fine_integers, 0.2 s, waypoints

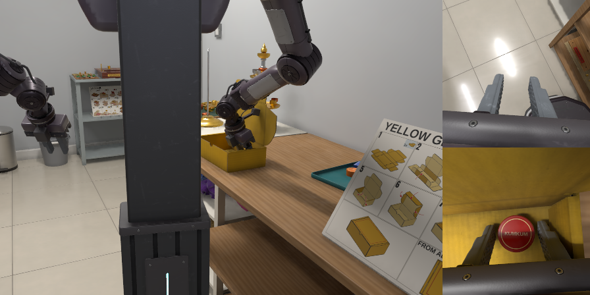R 473 -336 21, 12 -40 -91, -96 -29 0, 54. L 363 269 114, 51 -14 -85, -26 -97 0, 32. Base. Camera -820 46 456, 94 -21 -28, -21 -98 2
47319,-33577,2059,22806,-16904,5009,5416,36327,26858,11398,29289,-3921,8391,3211,0,0,0

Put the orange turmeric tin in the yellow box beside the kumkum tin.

47230,-33459,6486,22809,-16905,5007,6316,36339,26859,11391,29287,-3922,8399,3211,1,-1,-1
